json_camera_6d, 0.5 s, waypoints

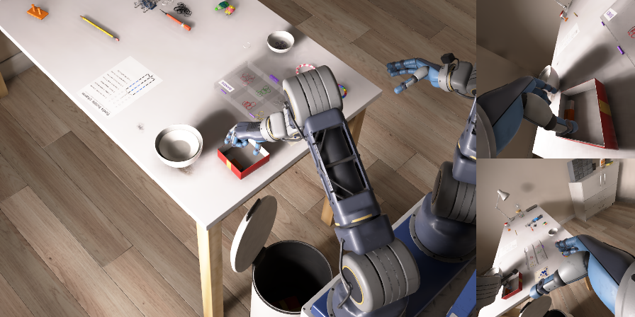R 379 -195 1641, -91 31 26, 0 -64 77, 81, tips 13 -10 103, 18 89 104, 3 90 105, -11 90 102. L 9 -34 1789, -24 58 78, 93 36 1, 46, tips 12 1 104, 13 -79 105, 6 -37 62, -9 -33 55. Camera 2226, 1 -59 -81
{"right": {"position": [0.379, -0.195, 1.641], "rotation": [-0.405, -0.699, -0.589, -0.002, -0.644, 0.765], "gripper": 0.081, "thumb": [0.013, -0.010, 0.103], "index": [0.018, 0.089, 0.104], "middle": [0.003, 0.090, 0.105], "ring": [-0.011, 0.090, 0.102]}, "left": {"position": [0.009, -0.034, 1.789], "rotation": [0.275, -0.729, 0.627, 0.932, 0.363, 0.014], "gripper": 0.046, "thumb": [0.012, 0.001, 0.104], "index": [0.013, -0.079, 0.105], "middle": [0.006, -0.037, 0.062], "ring": [-0.009, -0.033, 0.055]}}

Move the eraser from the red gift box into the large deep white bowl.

{"right": {"position": [0.379, -0.195, 1.641], "rotation": [-0.406, -0.698, -0.590, -0.003, -0.645, 0.765], "gripper": 0.081, "thumb": [0.013, -0.010, 0.103], "index": [0.018, 0.089, 0.104], "middle": [0.003, 0.090, 0.105], "ring": [-0.011, 0.090, 0.102]}, "left": {"position": [-0.015, -0.017, 1.780], "rotation": [0.670, -0.322, 0.669, 0.678, 0.632, -0.375], "gripper": 0.046, "thumb": [0.012, 0.001, 0.104], "index": [0.012, -0.079, 0.105], "middle": [0.006, -0.037, 0.062], "ring": [-0.009, -0.033, 0.055]}}
